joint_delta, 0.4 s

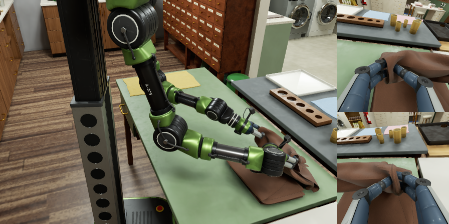R joints 21 12 77 67 -89 22, 654 -240 957, 77 35 -53, 40 -92 -2, 0, tips 0 -8 143, 12 8 145, -12 9 145. L joints -40 4 86 -21 -24 136, 600 -67 956, 83 19 -52, 25 -97 4, 0, tips 0 8 143, 12 -9 145, -12 -8 145. Torso joints 733. Base. Camera 136 -1063 1687, 5 85 -52, 100 -6 0

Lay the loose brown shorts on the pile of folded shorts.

R506489506494496496500t500516492i500487494m500487494 L489493498471504532500t500484492i500513495m500512495 B500500500
